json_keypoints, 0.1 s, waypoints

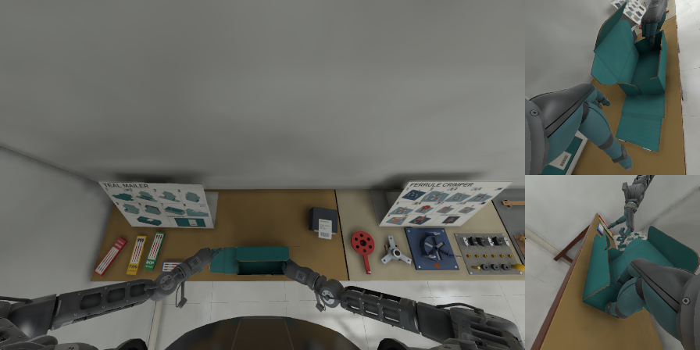R 129 -115 796, 36 19 -91, 22 93 28, 2, tips 13 33 124, 17 53 124, 6 46 61, -10 43 56. L 154 233 833, 6 -4 -100, -66 75 -7, 72, tips 16 12 123, 15 -106 124, 6 -43 74, -10 -40 66. Base. Head 0 69. Camera 216 -1 1695, 36 0 -93, 0 -100 0
{"right": {"points": [86.1, -137.5, 905.4, 126.7, -125.5, 792.6, 131.6, -104.9, 798.7], "thumb": [12.7, 32.7, 124.3], "index": [16.7, 53.2, 123.8], "middle": [6.5, 46.2, 61.0], "ring": [-10.4, 43.4, 56.0]}, "left": {"points": [146.7, 237.2, 952.9, 123.5, 266.9, 830.1, 184.3, 198.5, 836.3], "thumb": [15.5, 12.2, 123.1], "index": [15.4, -105.6, 123.7], "middle": [6.2, -43.4, 74.3], "ring": [-10.0, -40.2, 66.3]}, "base": [0.0, 0.0, 0.000], "head": [-0.001, 1.199]}

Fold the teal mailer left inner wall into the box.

{"right": {"points": [85.5, -138.5, 891.6, 125.5, -126.3, 778.7, 130.0, -107.6, 784.1], "thumb": [15.8, 42.5, 122.0], "index": [17.3, 51.7, 123.2], "middle": [6.4, 44.8, 63.1], "ring": [-10.3, 43.4, 55.9]}, "left": {"points": [143.6, 240.3, 942.7, 129.7, 264.7, 820.3, 178.0, 208.7, 826.1], "thumb": [15.1, -0.2, 124.3], "index": [14.9, -92.1, 124.5], "middle": [6.2, -43.4, 74.2], "ring": [-10.1, -40.2, 66.2]}, "base": [-0.1, 0.5, 0.000], "head": [0.003, 1.202]}
